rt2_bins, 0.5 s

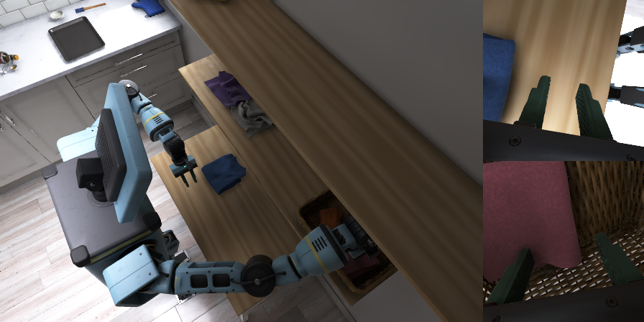R 623 -553 1214, 28 -27 -92, 95 -8 31, 71. L 288 124 933, 0 -46 -89, -100 0 0, 31. Base. Camera 158 -553 2236, 26 43 -87, 85 -53 -1

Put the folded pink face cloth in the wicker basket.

0 129 127 116 128 128 128 91 128 128 128 128 128 128 184 128 128 128
